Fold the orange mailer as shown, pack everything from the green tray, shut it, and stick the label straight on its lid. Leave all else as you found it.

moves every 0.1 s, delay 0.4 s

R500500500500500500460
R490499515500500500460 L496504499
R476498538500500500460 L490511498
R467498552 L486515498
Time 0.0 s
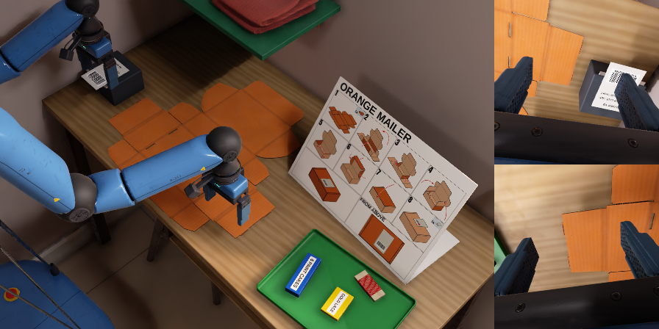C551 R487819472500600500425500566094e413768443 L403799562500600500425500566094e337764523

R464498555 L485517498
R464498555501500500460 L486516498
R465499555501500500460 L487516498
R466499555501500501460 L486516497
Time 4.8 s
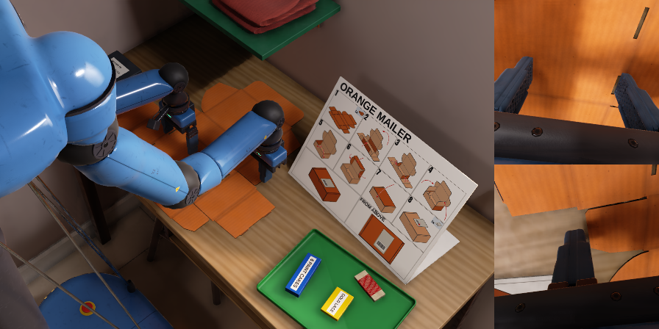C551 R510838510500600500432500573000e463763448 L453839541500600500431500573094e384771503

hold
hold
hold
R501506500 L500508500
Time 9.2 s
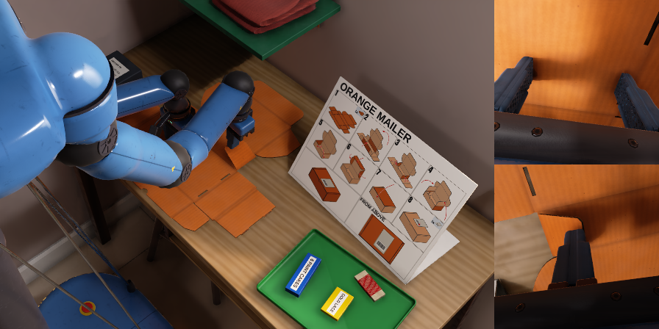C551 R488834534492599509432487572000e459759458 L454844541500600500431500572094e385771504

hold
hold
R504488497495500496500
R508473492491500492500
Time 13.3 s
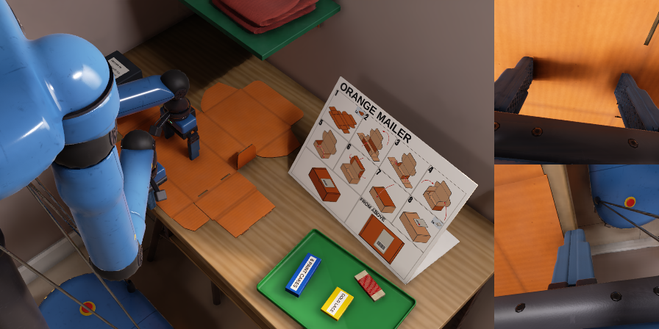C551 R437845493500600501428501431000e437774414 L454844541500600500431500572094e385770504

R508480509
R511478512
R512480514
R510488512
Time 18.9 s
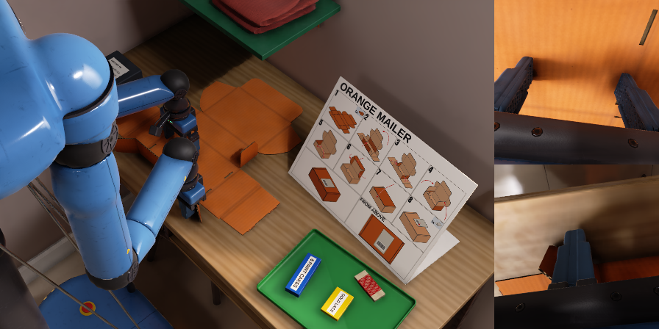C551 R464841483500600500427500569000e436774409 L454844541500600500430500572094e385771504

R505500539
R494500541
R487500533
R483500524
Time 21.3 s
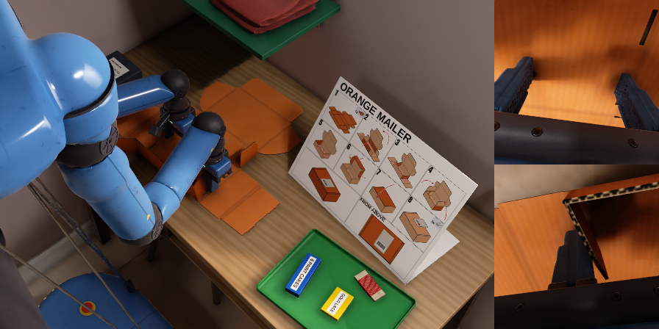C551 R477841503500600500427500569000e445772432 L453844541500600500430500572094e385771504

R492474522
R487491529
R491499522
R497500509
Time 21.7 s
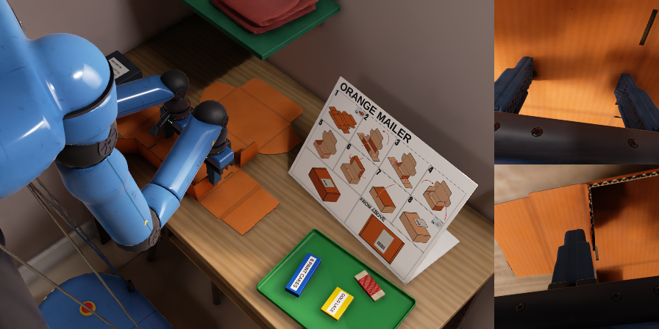C551 R479826501501600501427500569000e444772428 L453844541500600500430500572094e385770504

hold
hold
hold
hold
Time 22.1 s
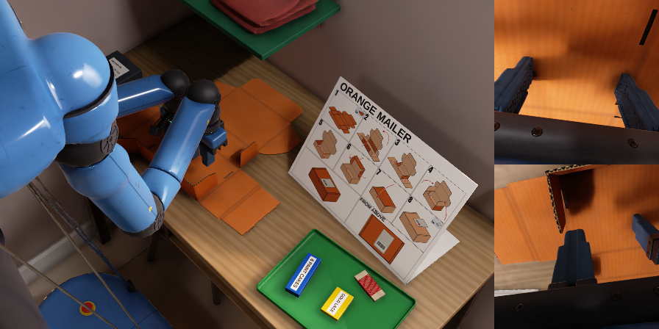C551 R474822510501600500427501569000e446771436 L453844541500600500430500572094e385771504

R501502502
R502502502
hold
hold
hold
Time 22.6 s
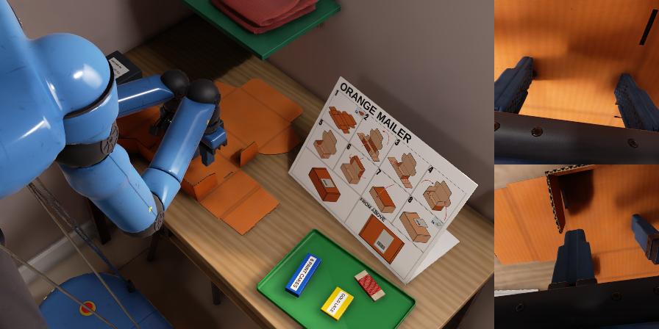C551 R474821510501600500427500569000e446771436 L453844541500600500430500572094e385771504

R491506520500500500540 L500496500500498500460
R483513536500500500540 L501482503500496500460
R487523535500500500540 L498476519500497499460
R495534525500500500540 L490481535
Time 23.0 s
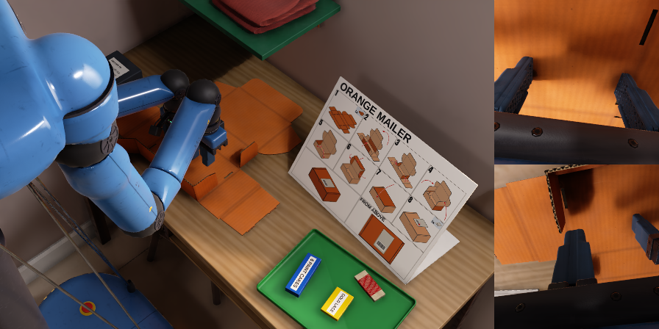C551 R474822510501600500427500569000e446771436 L453844541500600500430500572094e385771504

R499539512500500500540 L486490543501500499460
R500538503501500500540 L485497545502500498460
R501530499501500500540 L484500545503500498460
R501521499501500500532 L484500545503500498460
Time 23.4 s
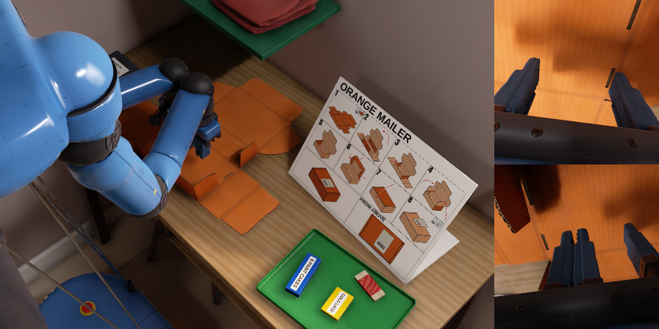C551 R470830522500600499427501569012e447768445 L452837547501600500428500569073e384771504

R500511500 L485500546503500498469
L486503543503500498500
L492512527
L498520509
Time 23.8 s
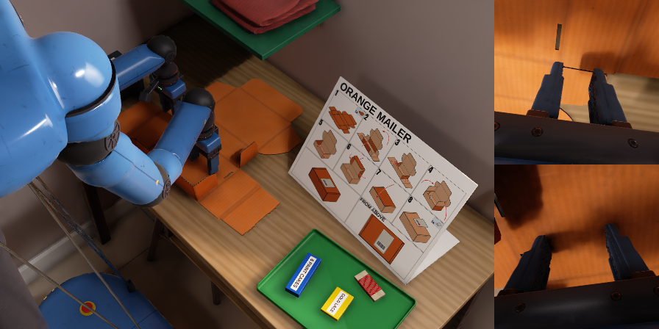C551 R470844524500600500427500569069e448766450 L445835567504600503428501569024e385769510

L500515501501500500500
hold
hold
hold
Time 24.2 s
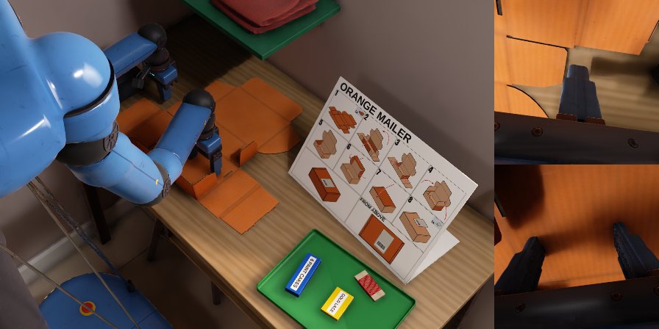C551 R470844525500600500427500569080e448765450 L440839581506600505428501569000e386767518

hold
hold
L501501501
L501502502
hold
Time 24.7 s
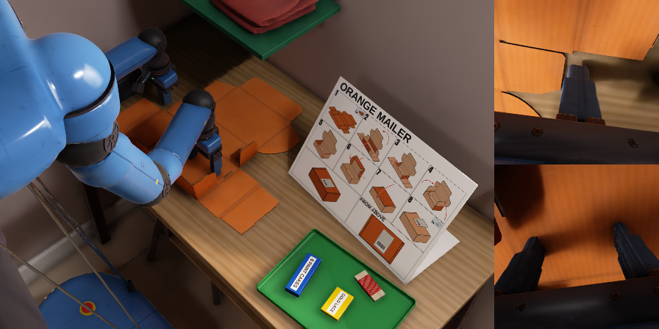C551 R470844525500600500427500569080e448765450 L440841581506600507428500569000e386767518

L501501501
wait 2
L501502502
L502504503
L502508502
L502510500
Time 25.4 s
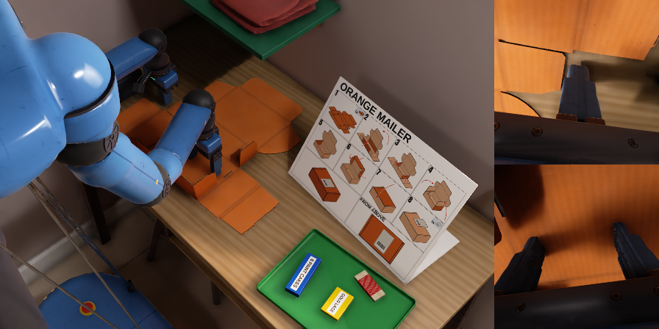C551 R470844525500600500427500569080e448765450 L440841581506600507428500569000e386767518

L503507498
L505503497
L506502496
L505501496
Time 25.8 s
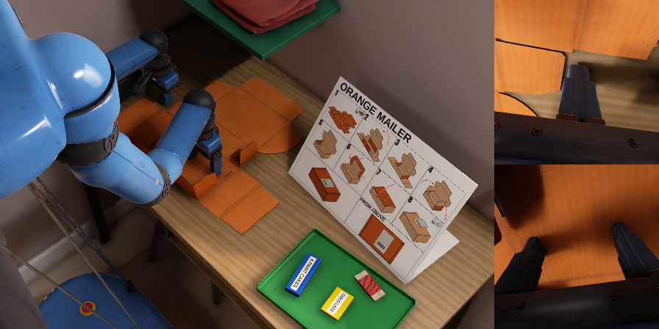C551 R470844525500600500427500569080e448765450 L441843581506600506428500569000e387767519

L504495498
L504489497
L506484496
L507483494
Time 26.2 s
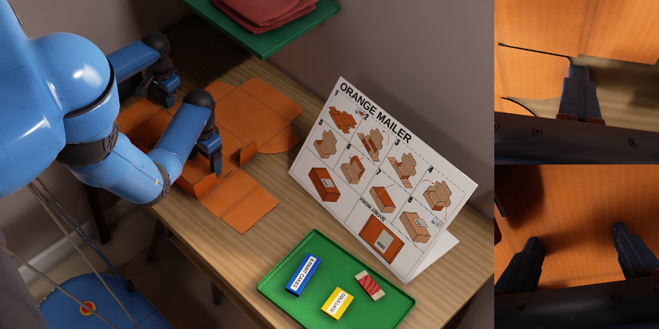C551 R470844525501600501427500569080e448765450 L442844580506600507428500569000e387766519

L510481491
L513481488
L517483485
L520487482
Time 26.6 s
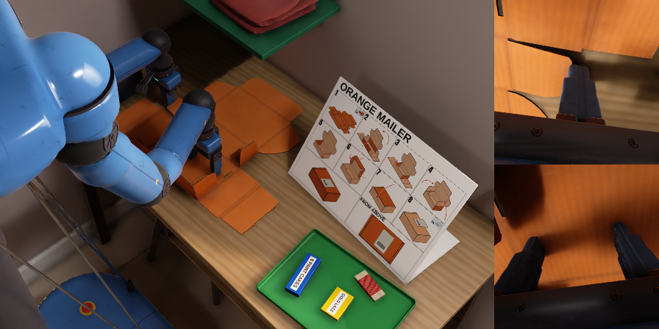C551 R470844525501600500427500569080e448765450 L443840580505600507428499569000e387767518

L522492480
L522495479499500499500
L522500479497500498500
L522506480495500496500
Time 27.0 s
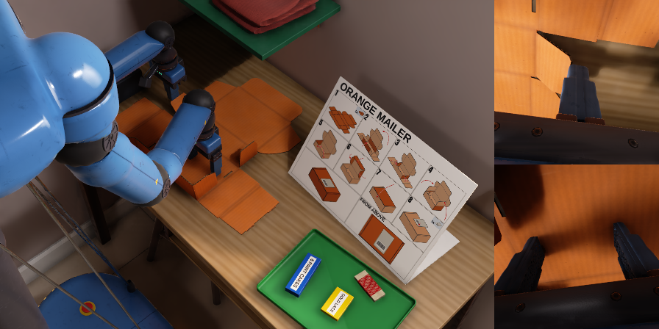C551 R470844525501600501427500569080e448765450 L447831575505600507428499569000e387767516

L521513482494500494500
L518518484494500493500
L514521488494500493500
L510522491493500493500
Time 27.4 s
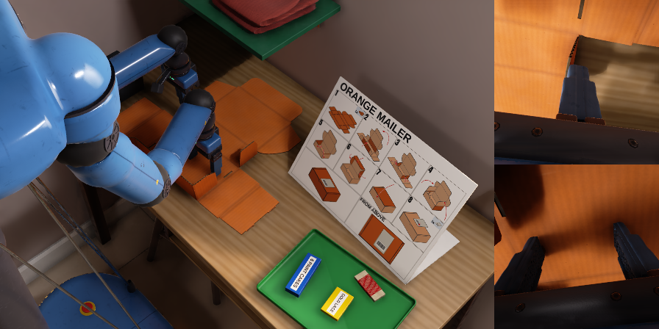C551 R470844525500600500427500569080e448765450 L457828566507600505428501569000e390767513

L506521495494500494500
L503518498495500495500
L501511500
hold
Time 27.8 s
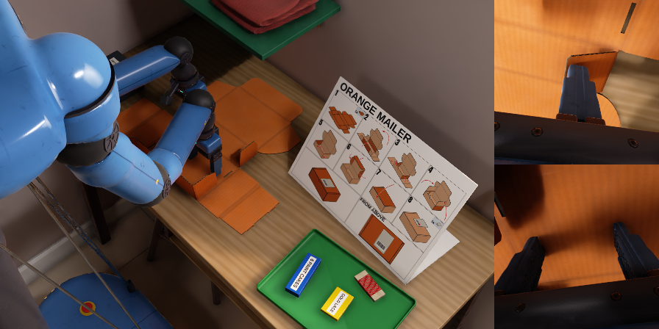C551 R470844525500600500427500569080e448765450 L464835559516599497429514569000e392767513

hold
L495504506501500502530
L490502511503500503500
L488491512506500506500
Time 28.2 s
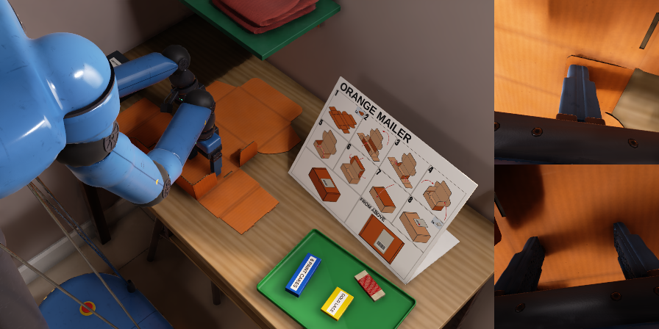C551 R470844525501600501427500569080e448765450 L466842557524597490430524567000e392766515

L490475511508500508500
L486468515509500510500
L480471521510500510500
L477480525507500507500
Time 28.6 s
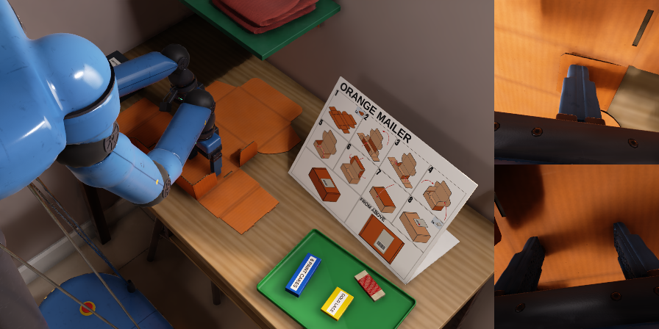C551 R470844525501600501427500569080e448765451 L464842559522597491430522568000e392766515

L477487524
L486489515
L500489504
L519494498501500499500
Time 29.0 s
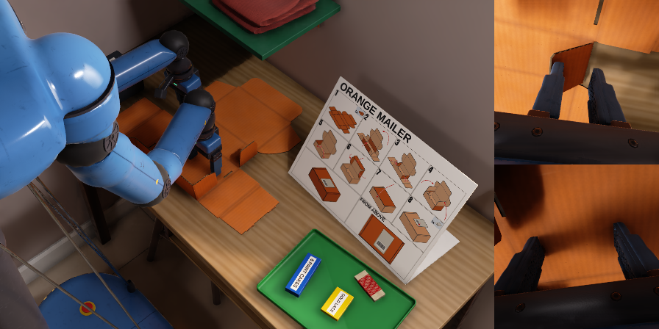C551 R470844525501600501427500569080e448765450 L457830566509600505428503569030e390767513

L531502497502500498500
L523515500502500499500
L510523503
L502517503500500499500
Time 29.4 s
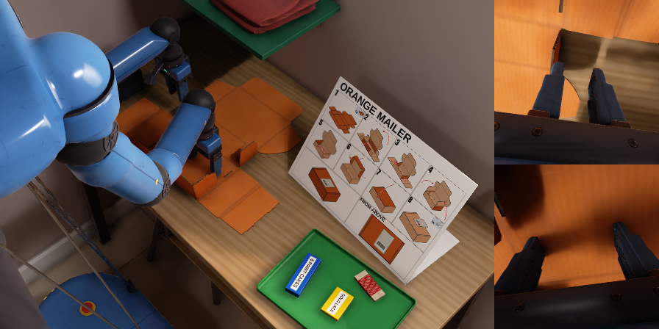C551 R470844525501600500427500569080e448765450 L451824571506600506428500569030e389767514

L500506501
hold
hold
L501501501500500500470
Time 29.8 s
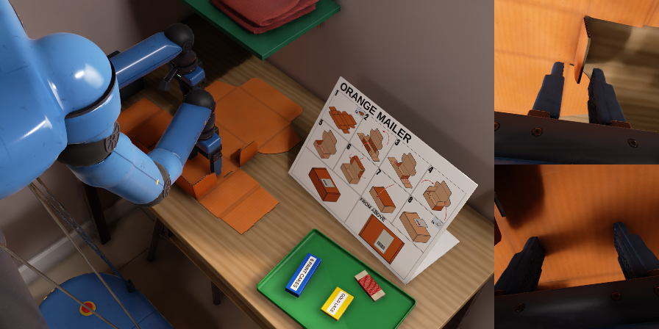C551 R470844525500600500427500569080e448765450 L460828571508599509428499569030e394765516

hold
hold
hold
hold
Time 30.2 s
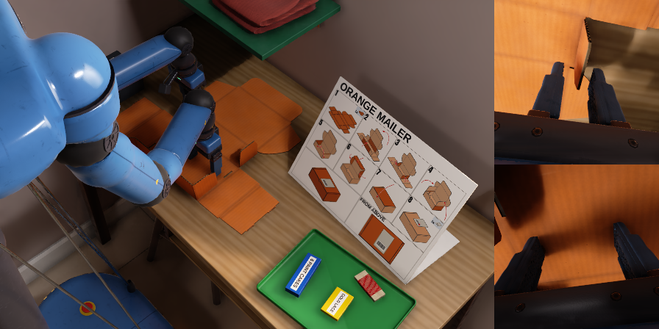C551 R470844525501600501427500569080e448765450 L460831571509599509428500569030e393765516

hold
hold
hold
L498498498
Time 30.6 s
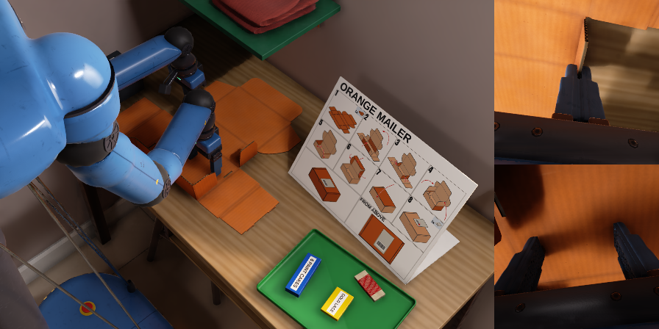C551 R470844525500600500427500569080e448765450 L460831571509599509428500569002e393765516

L495495495
L491492490
L487490486
L484491482500501499500
L482493478503501497500
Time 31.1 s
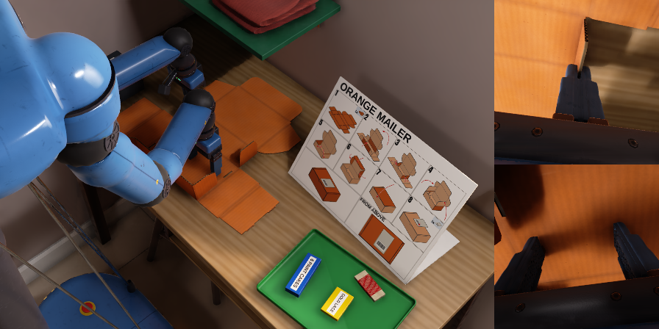C551 R470844525500600500427500569080e448765450 L460831571510599510428500569002e393766515

L480498476504501495500
L480502476505502494500
L481507476505503494500
L483512477504503496500
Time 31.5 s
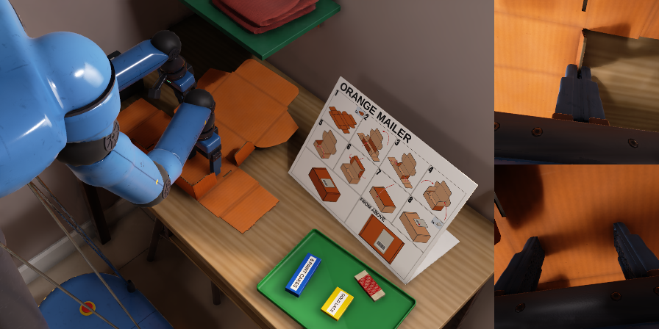C551 R469844525500600500426499567080e448765450 L454827566513598515427500568002e386769509

L484517479503503497500
L487520482503503497500
L490522485502503498500
L493522489501503499500
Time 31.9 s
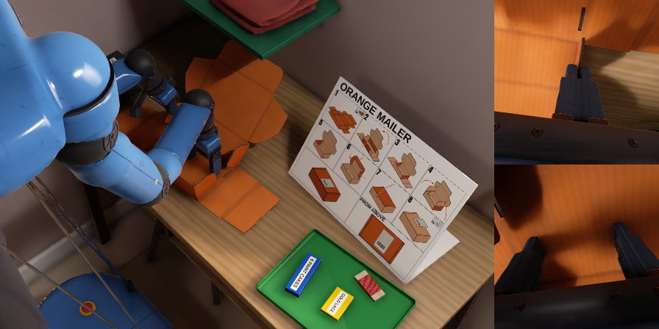C551 R469844525500600500426500568080e448765450 L447827558525593528426500567003e370773497

L497523494503503497500
L501524497505503495500
L503521499503503498500
R501509499499501501500 L504517501499502501500
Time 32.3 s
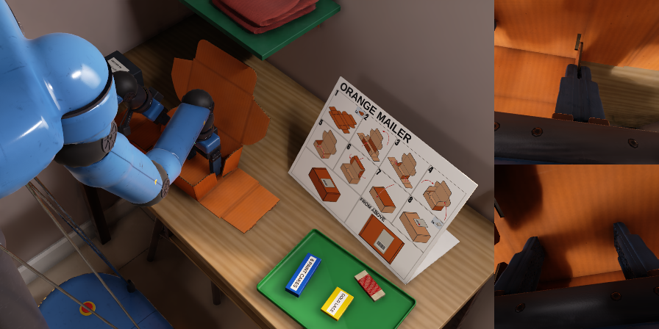C551 R469844525501600501426500568080e448765451 L442831552533587536426500567003e358774488

L505514502
hold
hold
R498485496499500500460 L503511502
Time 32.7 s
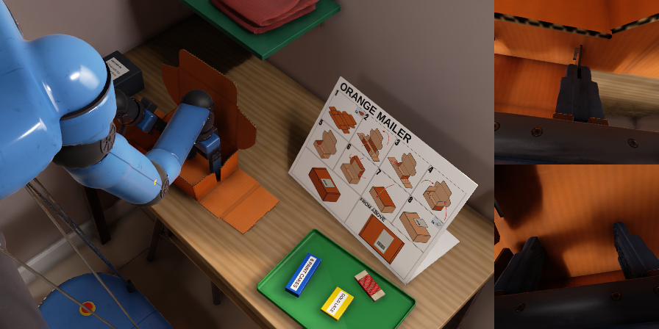C551 R469844525501600501427500569080e448765451 L441834551540581543427500568002e352773484

R497462495499500500460 L503513502
R501449497500499500460
R507452492500499500460
R520469481500500500460
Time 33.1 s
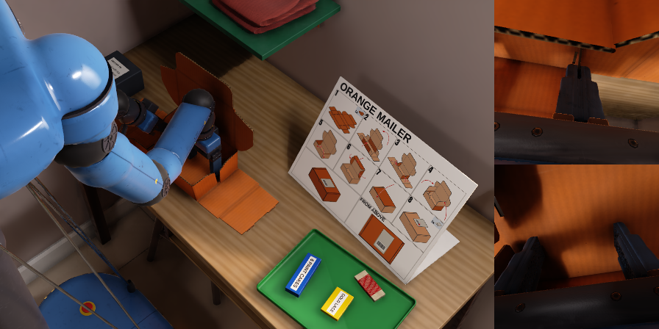C551 R469843524500600500428500569080e448765451 L441835551540581542427500568002e352773485

R533489469499500501460
R539499464499500501467
R539501463
R538504463 L499510499
